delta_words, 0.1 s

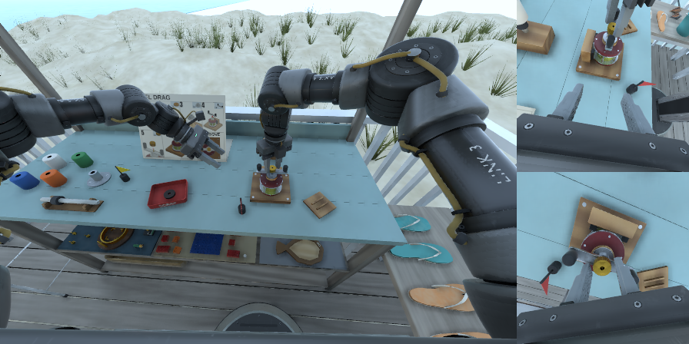R 52 437 450, 0 100 1, 87 0 49, 36. L -141 405 464, 70 71 -4, -7 0 -100, 61. Base. Camera 575, 0 72 70, 100 0 0

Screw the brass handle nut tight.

R down 1 ccw 11 open 5 L right 0 B500500500
